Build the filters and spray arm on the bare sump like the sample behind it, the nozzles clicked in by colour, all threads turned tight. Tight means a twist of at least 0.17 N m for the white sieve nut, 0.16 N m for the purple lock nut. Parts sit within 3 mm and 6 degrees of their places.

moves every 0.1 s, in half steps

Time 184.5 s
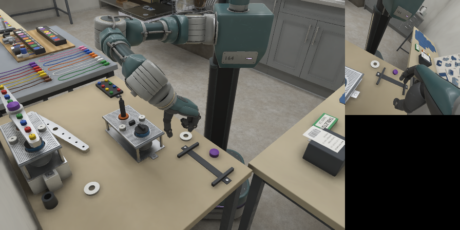C537 R504618390497600497585504552049t515515624i524579626m507579625r490540566l478539559e451567448

R490504497500516500500
R478508492500530497500
R468510489500538497500
R468508489499538496500
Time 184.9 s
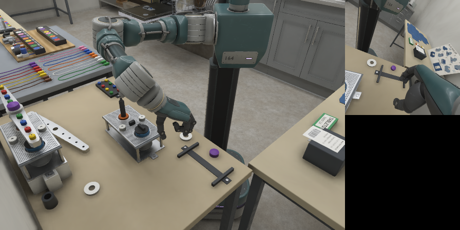C537 R499620388498600498594502533049t515515624i524579626m507579625r490540566l478539559e448569451

R471510490498540497500
R473510491499540498500
R473510491499538498500e484504528
R471510490499538498500e485500530
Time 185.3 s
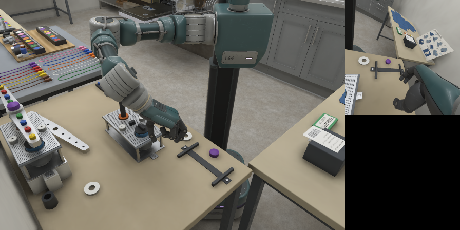C537 R493622385500600498600500506049t515515624i524579626m507579625r490540566l478539559e444571458

R470510491498540497500
R470510491498540497500
R470510491498538497500
R471510490497538500500
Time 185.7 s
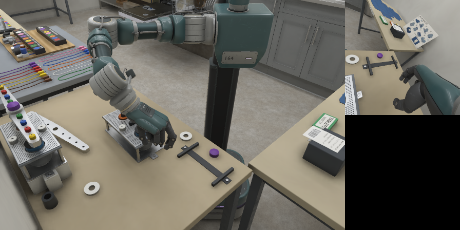C537 R486624383501600496597498477049t515515624i524579626m507579625r490540566l478539559e441573465

R471510490497538500500
R471508490496538498500
R471510490498540497500
R470510491497540500500
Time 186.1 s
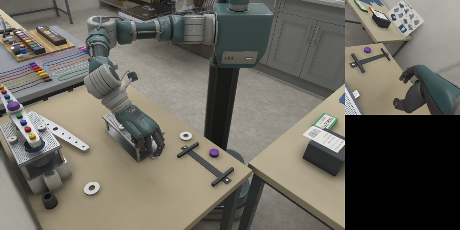C537 R479627380502600494587496451049t515515624i524579626m507579625r490540566l478539559e439574471

R473510491497538500500
R473508491497538500500
R471510490497538500500
R471510490494540499500
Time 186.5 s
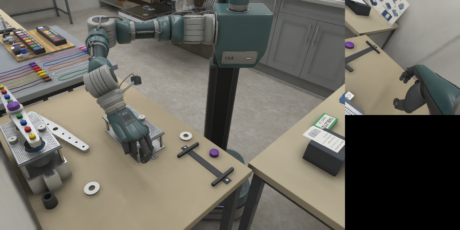C537 R473629377500600492570494429049t515515624i524579626m507579625r490540566l478539559e437576476

R471510490494540499500e497498518
R471510492497538500500
R471508490497538500500
R471510490496540501500
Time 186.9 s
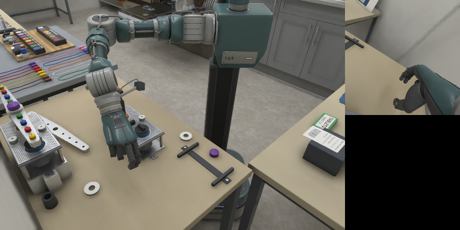C537 R466631375499599490547492412049t515515624i524579626m507579625r490540566l478539559e436576479

R473510491496540501500
R473510491497538502500
R471510490497538502500
R473510488497540502500
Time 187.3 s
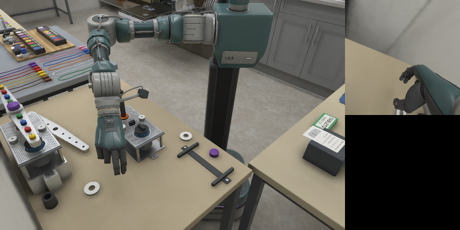C537 R460634372495599488521490403049t515515624i524579626m507579625r490540566l478539559e436576481

R474510490496540501500
R474508490496540501500
R471508490497540502500
R471510490497538502500
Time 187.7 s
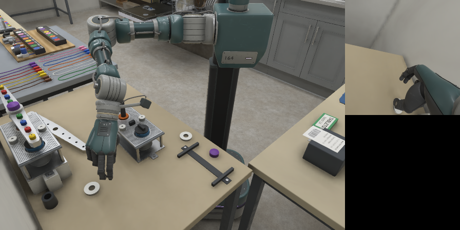C537 R454635370491599488497488401049t515515624i524579626m507579625r490540566l478539559e436577479

R471510490497538502500
R471508490497540502500
R473508488497540502500e509492467
R473510488498540504500
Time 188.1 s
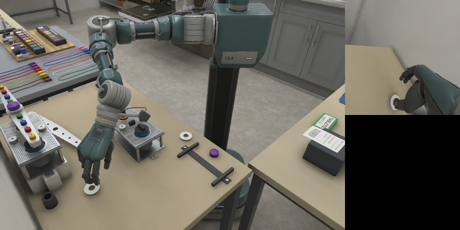C537 R447638367486598489466485407049t515515624i524579626m507579625r490540566l478539559e437576474

R473508488498540504500
R471510490498540504500
R470510491498538504500
R471508490498538504500
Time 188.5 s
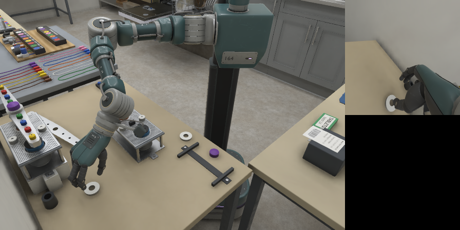C537 R440640365482598493442483420049t515515624i524579626m507579625r490540566l478539559e440575467

R471508490498538504500
R471508490498540504500
R470508491500540503500e522496454
R470506491500538503500
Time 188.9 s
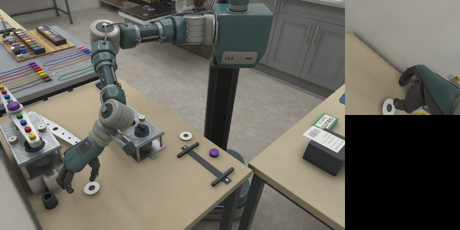C537 R434642362479598498422482440049t515515624i524579626m507578625r490540566l478539559e444575458

R469506494499538506500
R468508495499536506500
R455508492500526503500
R444508491
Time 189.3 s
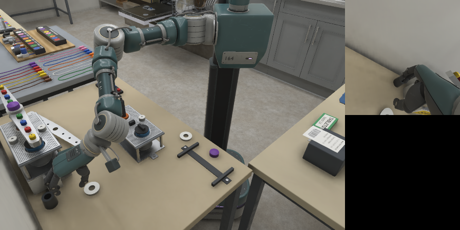C537 R425645360477597503411480458049t515515624i524579626m507578625r490540566l478539559e448576450

R441508493
R443508496
R450506499e505504491
R459504500e505502491
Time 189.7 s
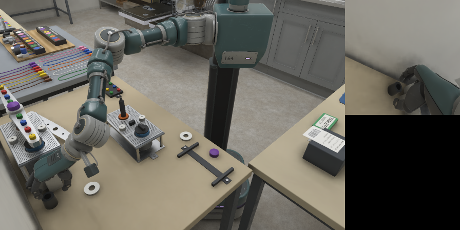C537 R413647359477597503411480458049t515515624i524579626m507578625r490540566l478539559e449578449

R476498502e502506493
R491498502
hold
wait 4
R501496504
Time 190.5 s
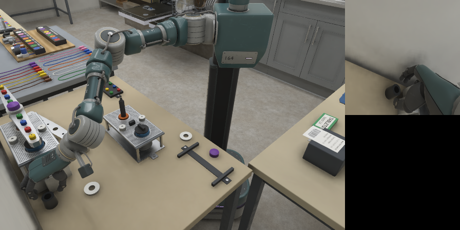C537 R411647359477597503412480458049t515515624i524579626m507578625r490540566l478539559e449579449

hold
hold
hold
R500510500
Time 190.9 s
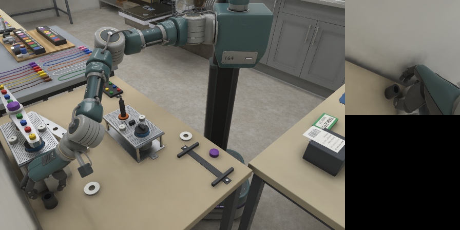C537 R411647359477597502412480458049t515515624i524579626m507578625r490540566l478539559e449579449

R498522497
R496532495
R499530498
R501524502
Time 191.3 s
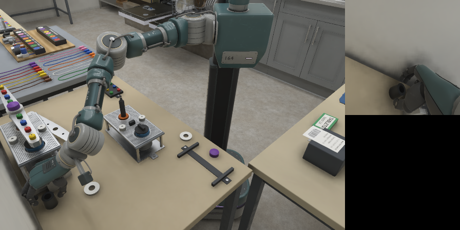C537 R410653358477597503412480458049t515515624i524579626m507578625r490540566l478539559e450582447

R502516503
R501508502
hold
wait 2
Rt500505500i500495500m500495500
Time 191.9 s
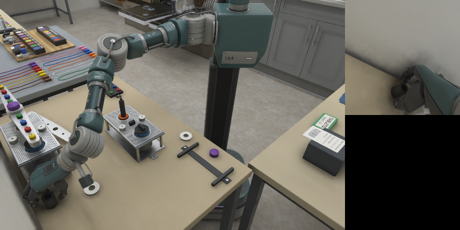C537 R410655358477597503412480458049t515515624i524579626m507578625r490540566l478539559e451583446

hold
Ri500494500m500495500
Rt500504500i500494500m500495500
Rt500504500i500494500m500495500
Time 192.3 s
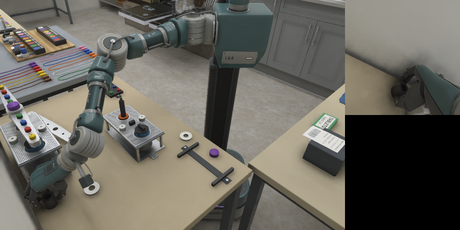C537 R410655358477597503412480458037t515520624i524572626m507573625r490540566l478539559e451583446

Rt500504500i500494500m500495500
Rt500501500i500494500m500495500
Rt500503499i500498499m500499499
Rt500508499i499497499m500498499r500500498l500500498
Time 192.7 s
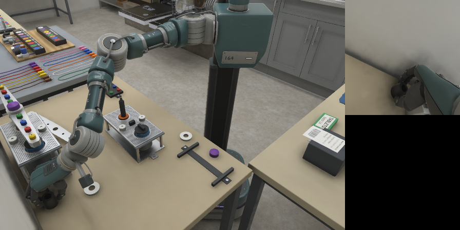C537 R410655358477597503412480458033t515520625i524567626m507568625r490540566l478539559e451583446

Rt501511498r500500497l501500497
Ri499496499m500497499
Ri500495499m500496499r500500497l501501497
Ri500494499r500500497
Rl501501498
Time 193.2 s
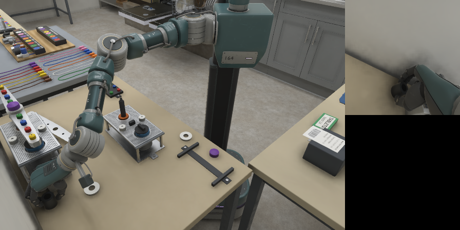C537 R410655358477597503412480458031t515523624i524568626m507569625r490540561l479540555e451583446

Rr500500497l500500498
R502490503
R504478502r500501497l500500498
R517466505
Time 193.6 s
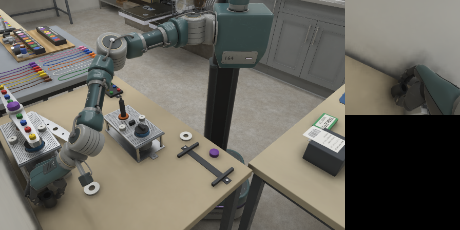C537 R410652358477597503412480458031t515522624i524568626m507569625r490541558l479540553e450582447

R539460507
R570460511r500501498l500501499e495476507
R595462514e496474508
R607464519500490500500e491478515
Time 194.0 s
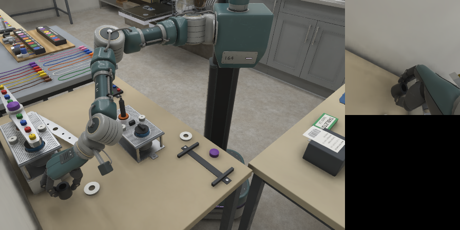C537 R425645360476597502412479457031t515522624i524568626m507569625r490542556l478541552e449577449

R610462522500476500500e486478524
R610460525502466499500r499501499l500501499
R611458527502462499500
R610458525502460499500
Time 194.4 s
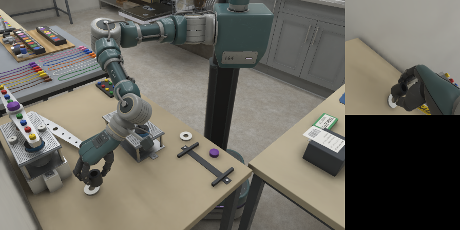C537 R447637365476597496425479438031t515522624i524568626m507569625r490543556l478542551e445573456

R608456526502460499500e490484523
R608456526500460500500
R608456526500460500500
R607456525502462499500
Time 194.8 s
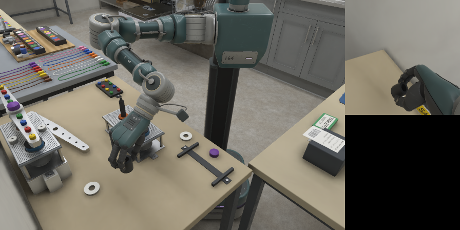C537 R469628370478597490445479419031t515522624i524568626m507569625r489543555l478542551e443570460

R607456525502462499500e503482500
R607456525500462497500e504478499
R608456526502462499500
R605456526500462500500
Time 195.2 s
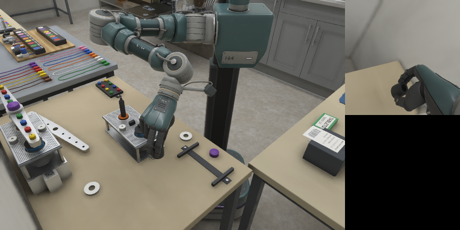C537 R491619375481597485469480407031t515522624i524568626m507569625r489543555l478542551e444566459

R604456525500462500500
R590462523500466497500e513476490
R573470518500474497500e510480490
R546480512500484500500
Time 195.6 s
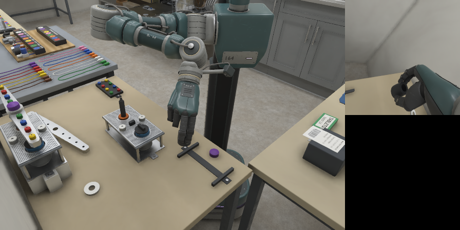C537 R509612379486597481490480403031t515522624i524568626m507569625r489543555l478542551e447562456

R522492505t502509499
R507498502500498500500
hold
R500498503
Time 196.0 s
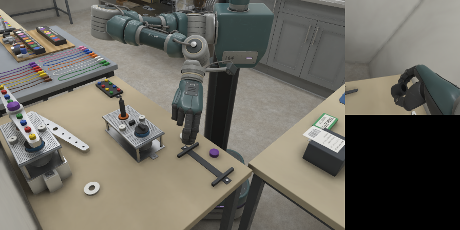C537 R510611379486597481492480402031t516522625i524568626m507569625r489543555l478542551e447561456

B500499498
B499498492
B499496482
B498494471
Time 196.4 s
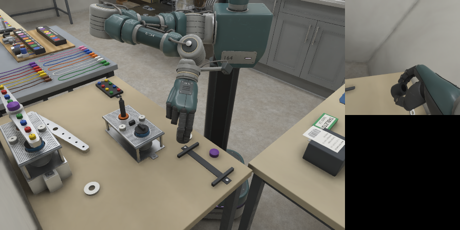C537 R505611381485597482489480403031t516522625i524568626m507569625r489543555l478542551e445561459

B497492461
B496490453
B496488445
B496487438
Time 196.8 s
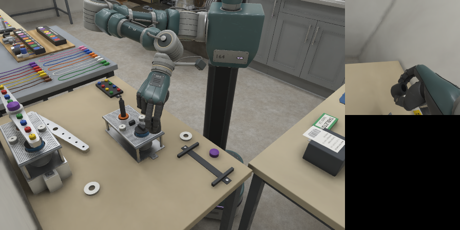C537 R483611393483597484475480405031t516522625i524568626m507569625r489543555l478542551e436561476

B495486432
B495485426
B494483422
B494483418
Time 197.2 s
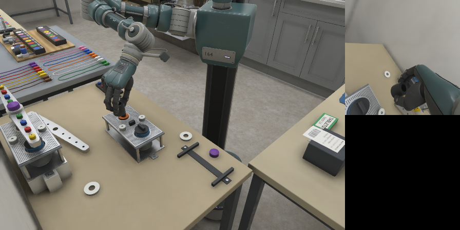C537 R453611415480597488455480413031t516522625i524568626m507569625r489543555l478542551e425561505

Rt500510498 B493482416
B494482414
B494482415
B494483416
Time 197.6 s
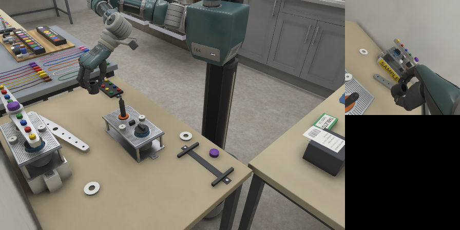C537 R426611448477597493435480427031t516522625i524568626m507569625r489543555l478542551e421561542

B493483419
B494484423
B495485428
B495486433
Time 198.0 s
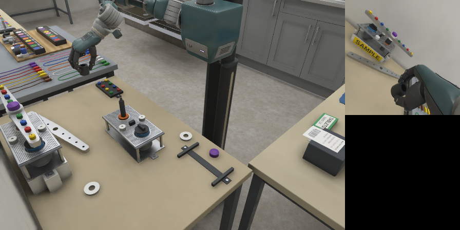C537 R409611482476597498421480443031t516522625i524568626m507569625r489543555l478542551e426561575

B495487439
B496489447
B497491455
B498493465
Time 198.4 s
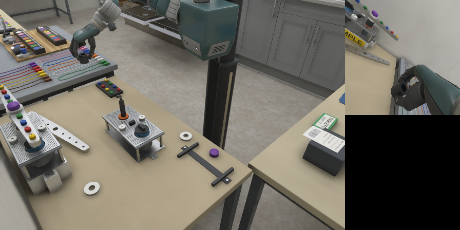C537 R403611506476597502413480455031t516522625i524568626m507569625r489543555l478542551e433561598

B499494474
B499496484
B500498493
hold
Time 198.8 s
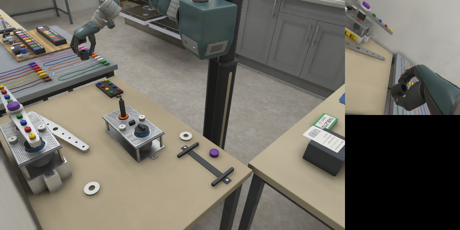C537 R401611513477597503411480459031t516522625i524568626m507569625r489543555l478542551e436561606

hold
hold
hold
hold
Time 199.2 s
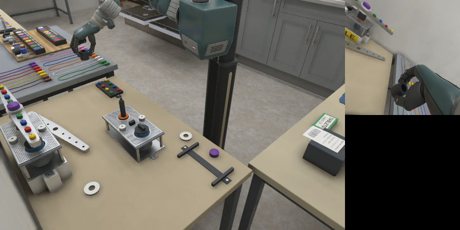C537 R401611513477597503411480458031t516522625i524568626m507569625r489543555l478542551e436561605

R508486491
R517474479500498500500
R536476449500494500500
R554490424502492499500
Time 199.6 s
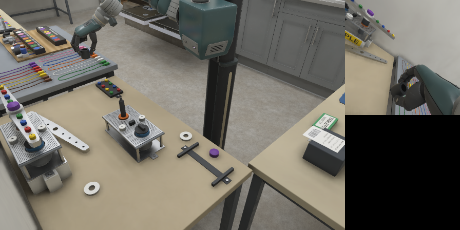C537 R406607506477597502412480456031t516522625i524568626m507569625r489543555l478542551e435559601

R566500406502490499500e471470408
R569500404502490499500e476468402
R568498405500490500500e480472398
R568498405499490498500e486476399
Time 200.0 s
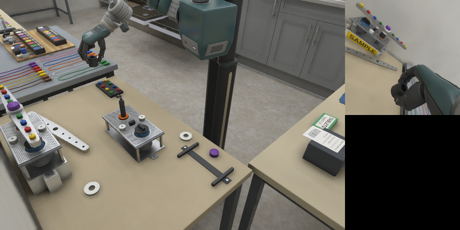C537 R419608487477597501416481450031t516522625i524568626m507569625r489543555l478542551e429552581

R568500405499490498500
R569500404502490499500
R569500404502490499500
R569500404500490500500e511492394
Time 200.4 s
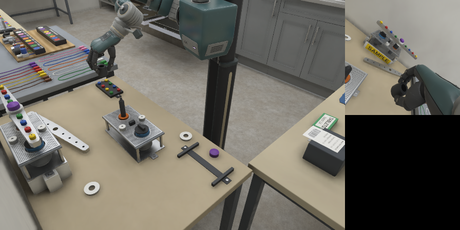C537 R433608467478598500419482444031t516522625i524568626m507569625r489543555l478542551e429549558

R568502405499490498500e519494398
R568506405499490498500e523498400
R566512409500490500500e527506402
R561516413500490500500e527512409
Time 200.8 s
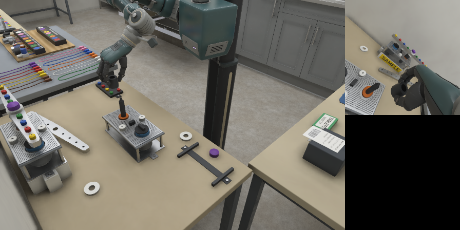C537 R447610447479598499423483438031t516522625i524568626m507569625r489543555l478542551e434549536

R547524434500492500500e522518431
R530528458500494500500
R515520483
R506506495
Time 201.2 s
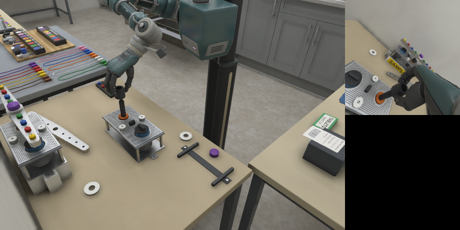C537 R452614439479598499425483436031t516522625i524568626m507569625r489543555l478542551e437552525

hold
hold
R503512500
R504526499
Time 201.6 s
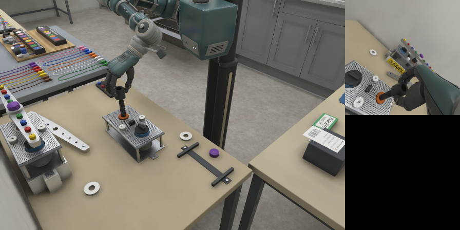C537 R452616440479598499425483436031t516522625i524568626m507569625r489543555l478542551e437552525

R506534498
R504534499
R503538500
R503548500e495522494
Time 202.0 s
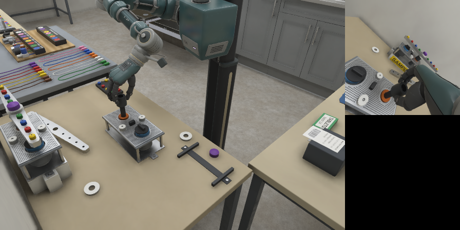C537 R453624439479598499425483436031t516522625i524568626m507569625r489543555l478542551e437557523

R503556500e497528490
R503560500498500501500e495530491
R503548500
R503530500
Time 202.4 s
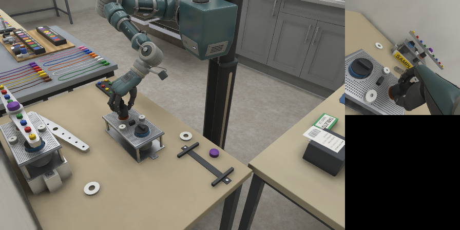C537 R453635439479598498425483436031t516522625i524568626m507569625r489543555l478542551e436562521

R501512502500500500500
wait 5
R502500499
hold
hold
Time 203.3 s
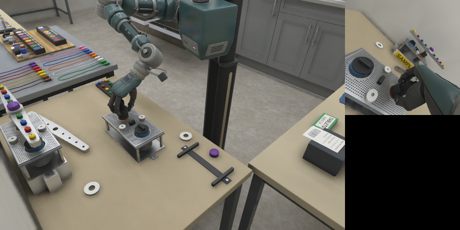C537 R453635439479598498425483436031t516522625i524568626m507569625r489543555l478542551e436563520

hold
Rt500505499i499497499m500499500
Rt499500500i500499500m500499500
Rt500499500i500501500m500501500
Rt500499500i500502500m500502500
Rt501498500i500503500m500503500
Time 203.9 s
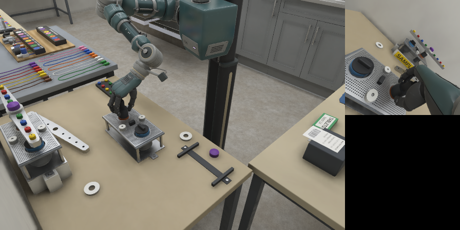C537 R453635439479598498425483436034t515520625i524569626m507570625r489543555l478542551e436563520

Rt500497500i500503500m500503500
Rt500493500i500510500m500508500r500499504l501499503
Rt500490500i500512500m500511500l500499503
Rt500493500r500498507l501498506
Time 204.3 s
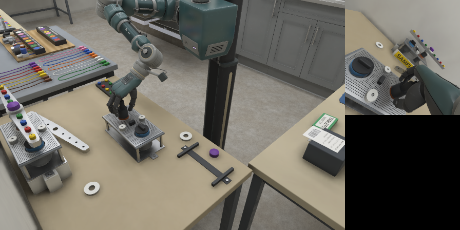C537 R453636439479598498425483436048t515514625i524578626m507578625r490542558l478541553e436564520

Rr500499504l500499504
Rl500500503
Rr500500502l500500502
hold
Rr500500502
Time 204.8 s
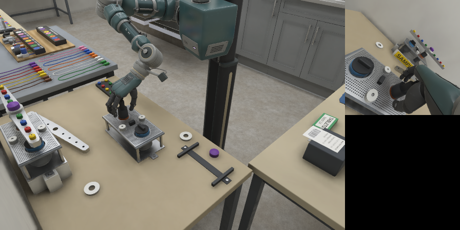C537 R453636439479598498425483436057t515510625i524583626m507583625r490541564l478540558e436564520

R503488500500498500500r500500502l501500501
R504466502500492500500
R517452499500484497500r500500502
R536452494502472496500l500499501
